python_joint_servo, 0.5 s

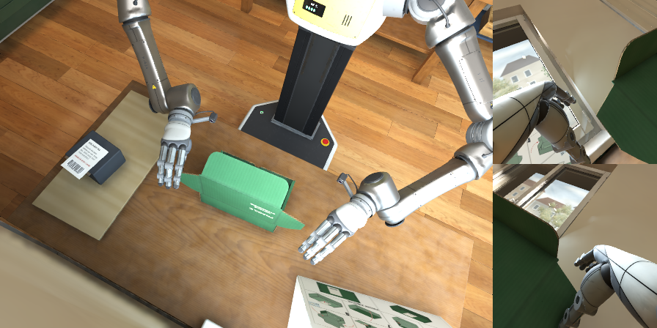R joints 77 55 -116 93 -53 -56 155, 743 -142 204, 74 31 -59, 55 22 81, 104, tips 9 -10 133, 25 112 135, 7 112 135, -11 113 132. L joints 39 61 -60 89 -75 -25 147, 740 232 205, 75 -29 -59, -55 22 -81, 104, tips 9 10 133, 25 -108 136, 7 -112 136, -11 -113 132. Torso joints 752. Base. Camera 1013 119 989, -44 -14 -88, -45 89 9
right.servo_j([1.341, 0.954, -2.024, 1.617, -0.921, -0.972, 2.698])
right.gripper.move(0.104)
right.move_thumb(0.009, -0.010, 0.133)
right.move_index(0.025, 0.112, 0.135)
right.move_middle(0.007, 0.112, 0.135)
right.move_ring(-0.011, 0.113, 0.132)
left.servo_j([0.680, 1.059, -1.052, 1.562, -1.310, -0.437, 2.559])
left.gripper.move(0.104)
left.move_thumb(0.009, 0.010, 0.133)
left.move_index(0.025, -0.108, 0.136)
left.move_middle(0.007, -0.112, 0.136)
left.move_ring(-0.011, -0.113, 0.132)
torso.move(0.752)
base.move(0.000, 0.000, 0.000)

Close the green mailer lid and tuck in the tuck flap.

right.servo_j([1.302, 0.969, -1.945, 1.529, -1.061, -0.855, 2.792])
right.gripper.move(0.103)
right.move_middle(0.007, 0.113, 0.135)
right.move_ring(-0.011, 0.112, 0.131)
left.servo_j([0.686, 0.989, -1.113, 1.657, -1.035, -0.593, 2.228])
left.move_index(0.025, -0.112, 0.135)
torso.move(0.754)
